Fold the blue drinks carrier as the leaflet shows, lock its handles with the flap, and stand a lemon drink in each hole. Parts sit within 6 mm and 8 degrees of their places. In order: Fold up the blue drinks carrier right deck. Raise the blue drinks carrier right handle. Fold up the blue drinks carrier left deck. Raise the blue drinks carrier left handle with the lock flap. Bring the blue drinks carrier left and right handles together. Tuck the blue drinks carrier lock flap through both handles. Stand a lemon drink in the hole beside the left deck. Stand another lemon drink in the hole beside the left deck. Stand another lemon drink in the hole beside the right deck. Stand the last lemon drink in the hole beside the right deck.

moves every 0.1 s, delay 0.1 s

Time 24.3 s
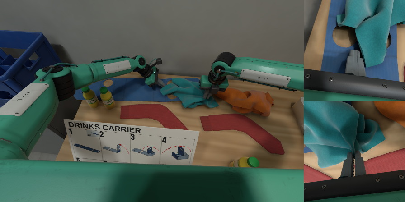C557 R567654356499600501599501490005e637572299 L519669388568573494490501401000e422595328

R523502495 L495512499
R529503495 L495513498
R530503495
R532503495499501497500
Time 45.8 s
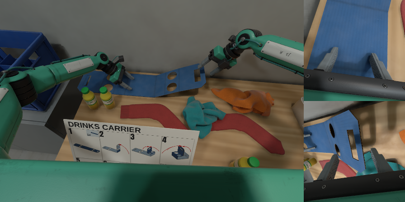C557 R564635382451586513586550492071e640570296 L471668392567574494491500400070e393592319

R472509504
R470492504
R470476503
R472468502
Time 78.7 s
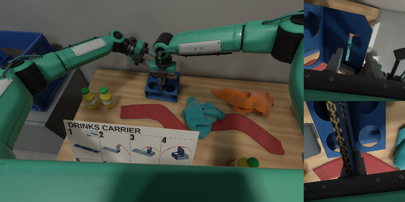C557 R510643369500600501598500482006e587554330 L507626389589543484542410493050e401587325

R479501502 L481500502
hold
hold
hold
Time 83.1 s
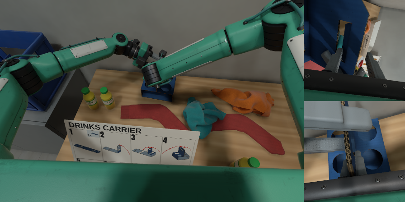C557 R509642377513576563598500480006e578546331 L514624381588544484544410493051e400585324

R492500499 L514499494
hold
hold
R492499499500497501500 L512502495499500496460
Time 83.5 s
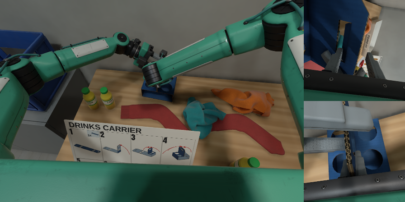C557 R509642377513576563598500480006e578546331 L514624381588545484544411492051e401585325

R493498499500497502500 L511505495499500495460
R496496498501497505500 L517498494499500492460
R500494497502497508500 L523492492498500489500
R503492497502497509500 L526490492497500488500
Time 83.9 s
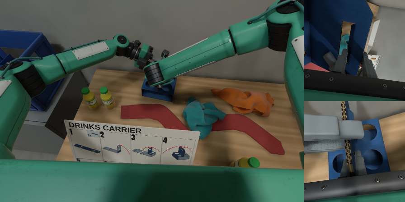C557 R510641377510576564598504480006e580546331 L516625381590541484540409492027e401587324

R504492497502497510500 L526490493497500487500e518528495
R504492498502498510500 L526489493497500487500e521530495
R504493497502498510500 L526490492498500487500e521530494
R500495497 L522492493e519524495
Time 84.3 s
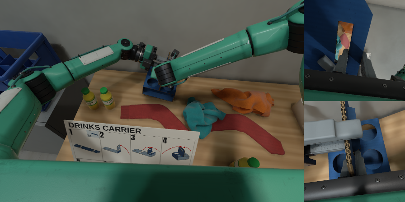C557 R513639376501576565597515480006e590546328 L522622380594529483529404495026e405595322

R496498498501498503500 L517495494499500494500e516517497
Le512511498
R492499499
hold
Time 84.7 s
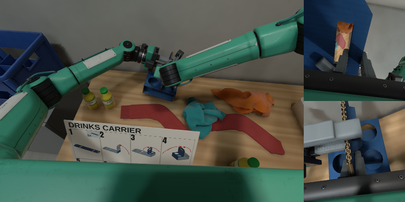C557 R515638376497575566596521480006e595546327 L525622379595524482523403495025e408601321

L511496495
L510496495499500497514
L506496496
L493498500
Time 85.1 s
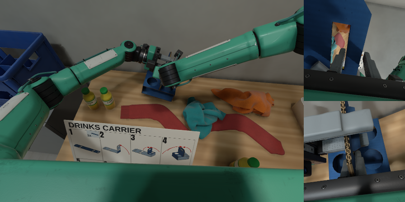C557 R514637375496575566596521482006e595546327 L527621378596523482522403496039e409601321

L478496504
L468493505500500500500
L458494508501500504500e477486498
R499500499500500499500 L452495512502500509500
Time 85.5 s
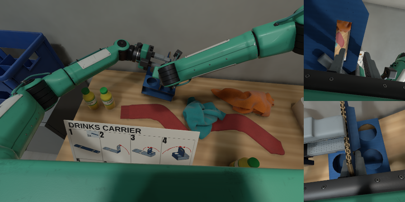C557 R513638375496575566596521482006e594546327 L517619380596522482522403496039e405601319

R493503500499500494500 L447496515503500514500
R487507501498500489500 L448497515503500516500
R483508502498500487500 L466498509502500511500
R485508502498500487500e459501508 L487499502
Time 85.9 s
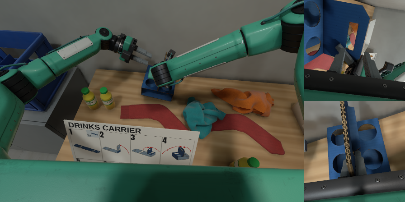C557 R510640376504576565598510482006e587546329 L496618386590541484540409492039e393591319

R491505500498500492500e474499504
L502499499500500501500e503497503
Le503496503
hold
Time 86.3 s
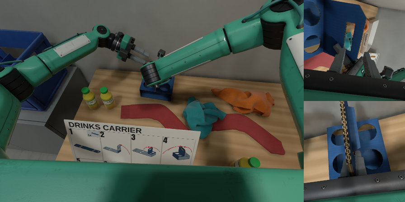C557 R507641377511576563598501482006e577545331 L495618387589543484542410492039e392589319

hold
hold
R501500499500500500535
hold
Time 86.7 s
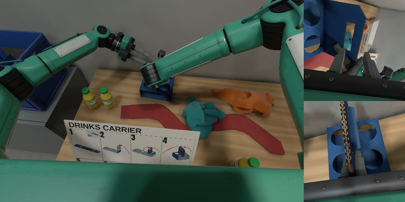C557 R507641377511576564598501482006e577545331 L495618387589543484542410492039e392588319

hold
hold
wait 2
R500496497
R499491493
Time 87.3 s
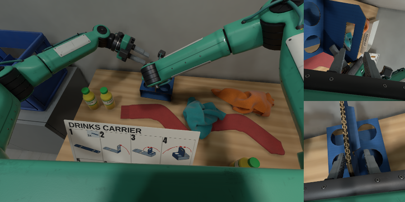C557 R507642377511576563598501482041e577545331 L495618387589543484542410492039e392588319

R499488490497500500500
R499487489493500501500
R499489490486500503500
R500493492479500504500
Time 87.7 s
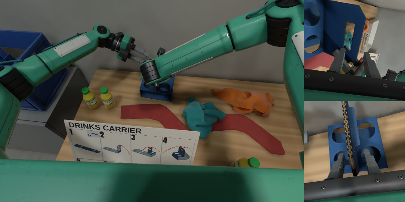C557 R506638374511578561598500482041e578542331 L495618387589543484542410492039e392588319

R500494494474500505500
R500494494472500505500
R500494493472500506500
R500493493473500506500
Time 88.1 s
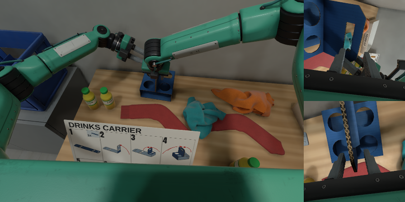C557 R506635371506595529598500482041e583541330 L495618387589543484542410492039e392588319

R499494494479500505500
R499496496489500502500
hold
hold
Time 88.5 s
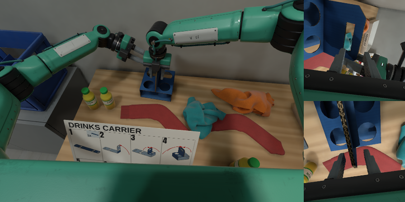C557 R505633369500600500598500482041e585547330 L495618387589543484542410492039e392588319

hold
R501478499500500500529
R502456498
R506447494
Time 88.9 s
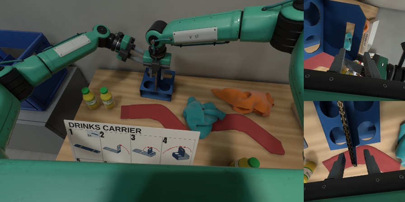C557 R505633369500600500598500482041e585545330 L495618387589543484542410492039e392588319

R514456488
R528477477e531482487
R542501468
R547520464
